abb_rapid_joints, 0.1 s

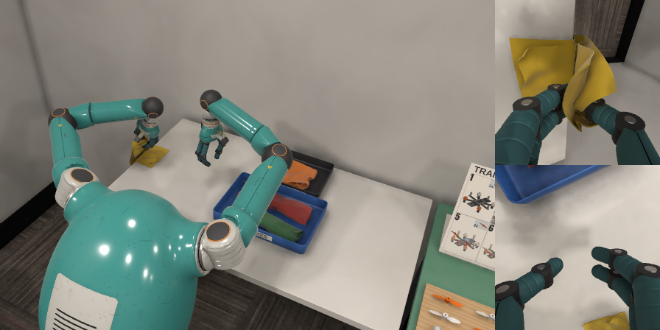R joints 129 36 -68 82 99 -102 -84, 518 23 115, 0 -1 -100, -93 36 0, 32, tips 0 -25 145, 12 24 147, -12 24 147. L joints 103 77 -57 113 -106 110 144, 535 318 68, 21 38 -90, -2 92 38, 0, tips 0 6 146, 12 -5 147, -12 -6 147. Torso joints 321. Base. Camera -632 -590 1163, 71 29 -64, 42 -91 5
T_ROB_R: MoveAbsJ [128.6,36.5,-67.9,81.9,99.0,-101.6,-83.6], vmax, fine, tool0;
T_ROB_R: g_MoveTo 31.6;
T_ROB_R: Set_thumb [0.0,-25.0,145.4];
T_ROB_R: Set_index [11.5,23.7,146.9];
T_ROB_R: Set_middle [-11.5,23.6,146.8];
T_ROB_L: MoveAbsJ [103.4,77.2,-57.3,113.0,-106.4,109.7,144.5], vmax, fine, tool0;
T_ROB_L: g_MoveTo 0.0;
T_ROB_L: Set_thumb [0.0,6.4,146.4];
T_ROB_L: Set_index [11.5,-4.8,147.2];
T_ROB_L: Set_middle [-11.5,-6.3,146.8];
Set_torso [321.0];
Set_base [0.0,0.0,0.0];

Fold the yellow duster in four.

T_ROB_R: MoveAbsJ [128.5,36.5,-67.9,82.0,99.0,-101.5,-83.6], vmax, fine, tool0;
T_ROB_R: g_MoveTo 31.4;
T_ROB_R: Set_thumb [0.0,-24.9,145.5];
T_ROB_R: Set_index [11.5,23.5,146.9];
T_ROB_R: Set_middle [-11.5,23.5,146.9];
T_ROB_L: MoveAbsJ [106.2,74.8,-62.6,113.4,-108.3,111.2,146.9], vmax, fine, tool0;
T_ROB_L: g_MoveTo 0.1;
T_ROB_L: Set_thumb [0.0,-22.1,128.2];
T_ROB_L: Set_index [11.5,17.4,134.8];
T_ROB_L: Set_middle [-11.5,15.7,135.0];
Set_base [0.0,0.1,0.0];
